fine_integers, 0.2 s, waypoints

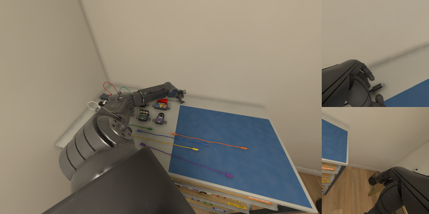R 344 -419 310, 0 0 -100, 100 1 0, 81, tips 13 -10 103, 18 89 104, 3 90 105, -11 90 102, -24 88 86. L 600 478 43, 30 -35 -89, -76 -65 0, 21, tips 14 -17 90, 13 -63 92, 5 -37 63, -8 -34 55, -18 -33 50. Base. Head 54 46. Camera 101 65 623, 41 56 -72, 80 -59 0
34389,-41883,30984,22105,22279,50,8060,1255,-1040,10327,1774,8903,10426,333,8965,10527,-1053,8994,10216,-2366,8786,8575,60027,47839,4332,26157,-11940,6272,2051,1364,-1658,9049,1348,-6252,9195,534,-3686,6273,-833,-3389,5533,-1822,-3284,5016,0,0,0,9344,7988

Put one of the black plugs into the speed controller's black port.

34346,-41889,30993,22100,22275,49,8060,1252,-1034,10329,1776,8898,10428,330,8961,10528,-1056,8989,10218,-2367,8783,8577,59989,47806,3974,26189,-11940,6272,2029,1355,-1664,9050,1324,-6256,9187,553,-3679,6321,-839,-3421,5552,-1805,-3285,5026,-4,-10,-3,9340,7988
